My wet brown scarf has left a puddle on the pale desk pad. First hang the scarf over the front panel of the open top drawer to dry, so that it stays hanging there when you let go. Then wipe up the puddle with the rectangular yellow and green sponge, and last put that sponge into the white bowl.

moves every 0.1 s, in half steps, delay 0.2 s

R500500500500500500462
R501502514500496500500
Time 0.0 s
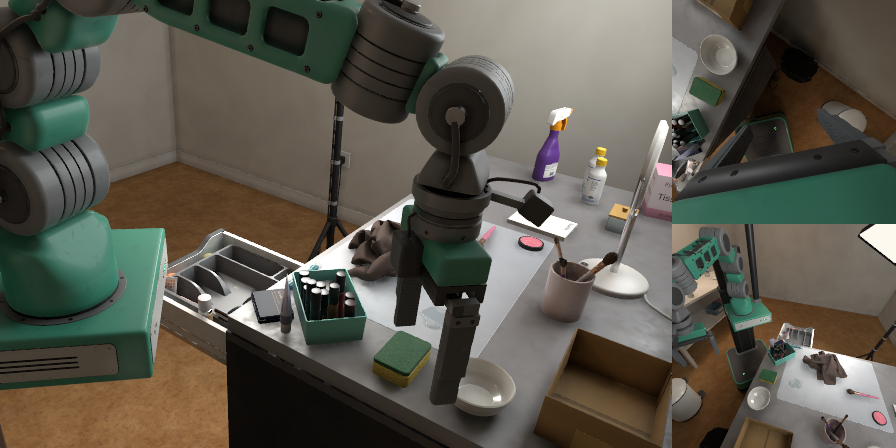C527 R529597364500600500519500402110e445508398

R501504536500490500500
R503506571500482500500
R504508599500474500500
R506512617500468500500
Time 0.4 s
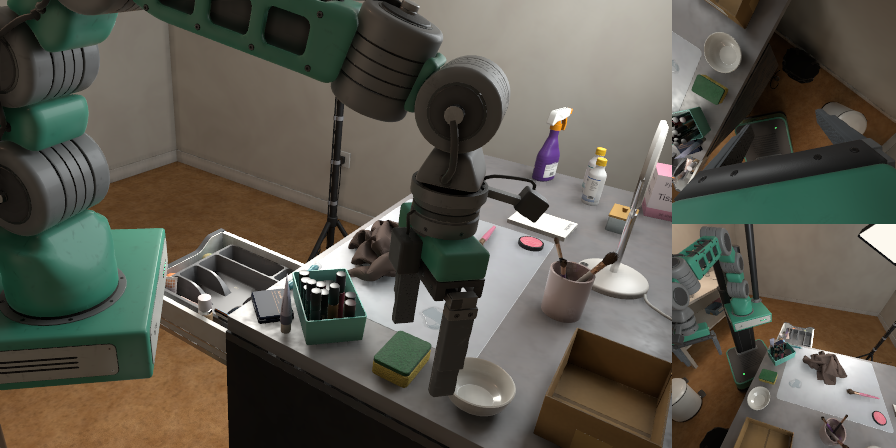C527 R529598368500600500523500403101e445508399

R505514623500466500500
R507512625502468500500
R505514623502468500500
R506512621502468500500
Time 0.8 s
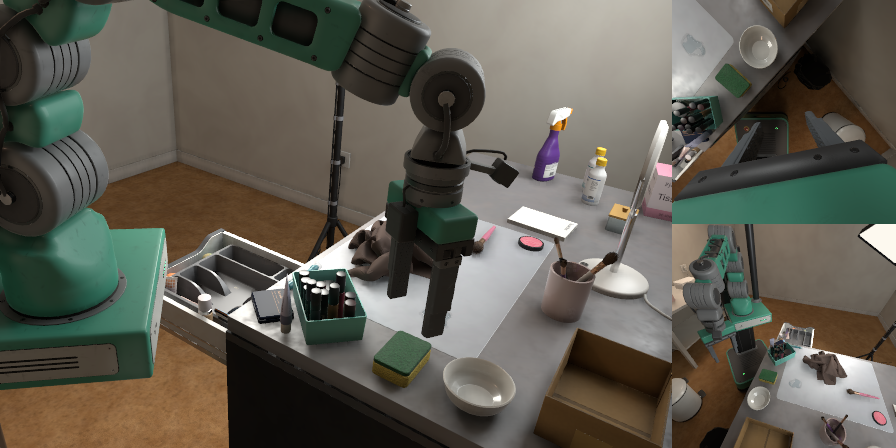C527 R530600390500600499543499410072e442506406

R504514621502466500500
R507512623502468500500
R505514625502466500500
R507514623502466500500
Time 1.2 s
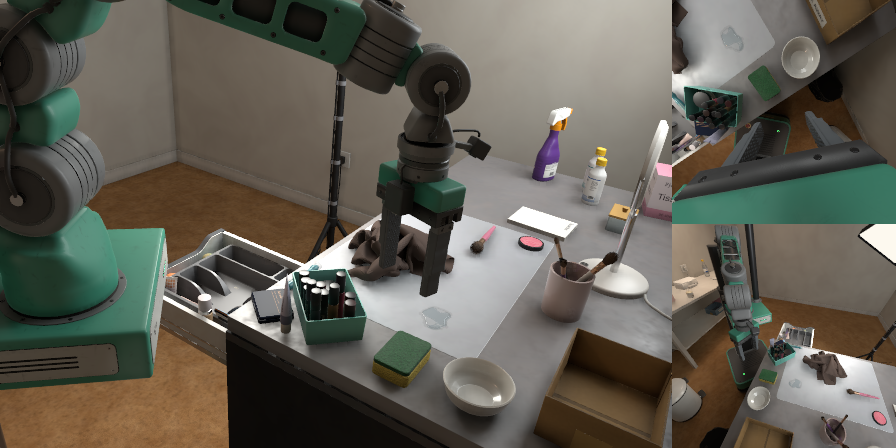C527 R531603417500600500563500423072e442507413

R506516621502466502500
R506518621500466502500
R506520617500466500500
R505524615502464500500
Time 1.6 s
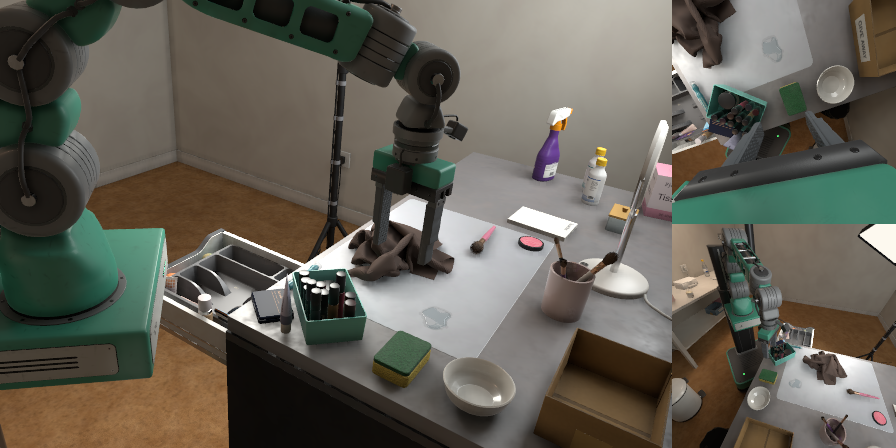C527 R532606437500600500577500437072e445508418

R505528613502462500500
R507530613502460500500
R504532611502460500500
R504532609502460500500
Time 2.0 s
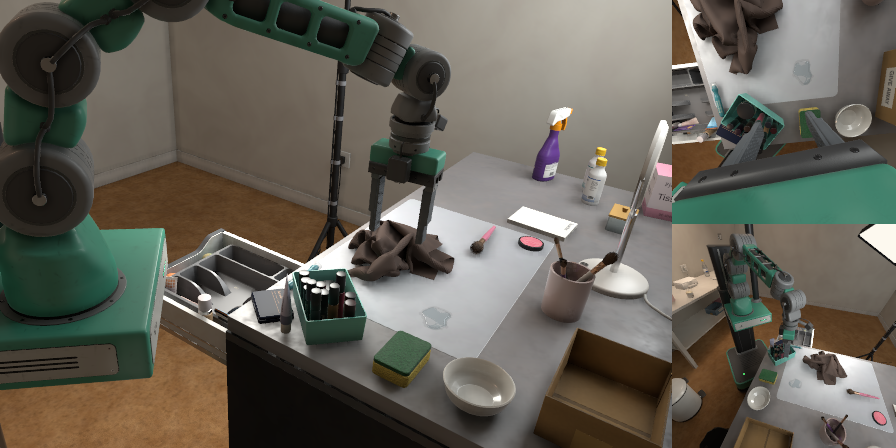C527 R533611462499600499592500461072e452514429

R506532609502462500500
R506528599502466498500
R504524577502472498500
R503514546502482500500
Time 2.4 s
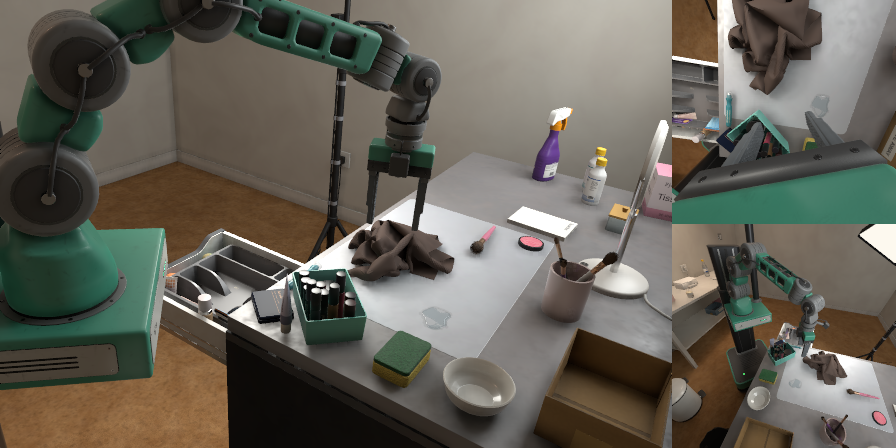C527 R534617483499600499599501485072e458521439

R502506522502492500500
hold
hold
hold
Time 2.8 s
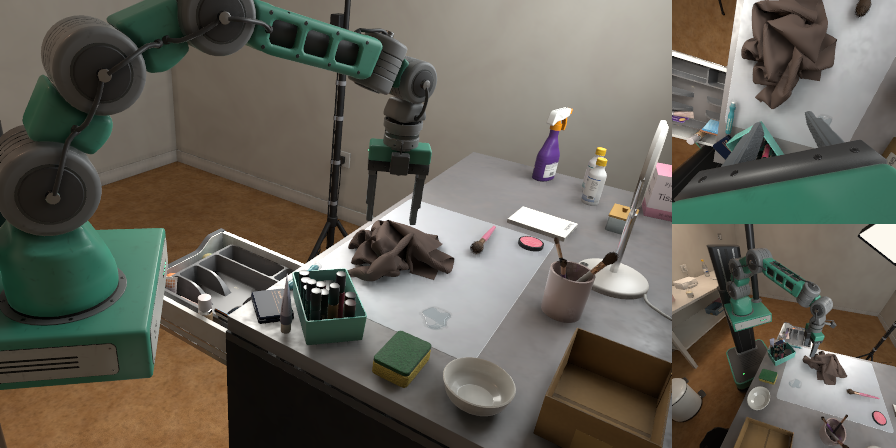C527 R534619489500600500600500494072e459524442

hold
hold
R500508502500508500500
R501518508500516500500
